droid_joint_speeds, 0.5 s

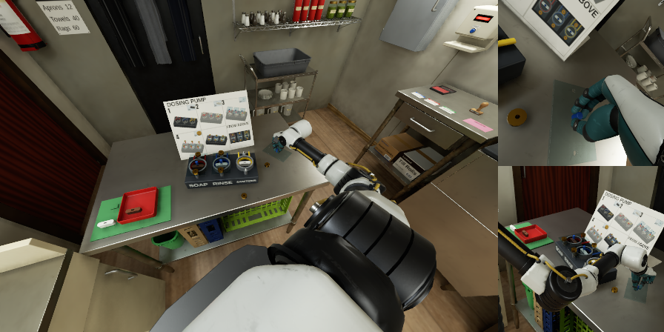R joints 1 54 82 48 -50 10, 441 -581 56, 0 0 -100, 97 -24 0, 4, tips 15 36 124, 24 55 125, 6 55 125, -10 40 58, -21 40 52. Torso joints 444. Base. Head -40 50. Camera 50 -56 682, 49 -41 -77, -64 -77 0

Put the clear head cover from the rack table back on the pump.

[-0.08, 0.05, 0.26, -0.23, -0.14, 0.49, 1.00, 0.000, 0.000, 0.000, 0.000, -0.003, 0.001, 0.000, -0.002, -0.001, -0.001, 0.002, -0.002, -0.001, 0.002, -0.002, 0.000, 0.000, 0.000, 0.000, 0.00, 0.00]
